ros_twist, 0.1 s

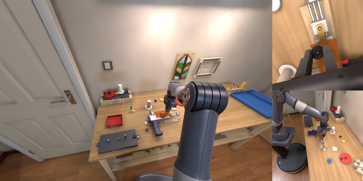R 568 -18 931, 0 0 -100, -94 -33 0, 24. Base. Camera 28 166 1501, 80 12 -59, 14 -99 0

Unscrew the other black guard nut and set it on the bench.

twist: {linear: {x: 0.000, y: 0.000, z: 0.000}, angular: {x: -0.02, y: -0.01, z: 2.26}}
gripper: {position: 0.000}
cmd_vel: {linear: {x: 0.000, y: 0.000}, angular: {z: 0.00}}
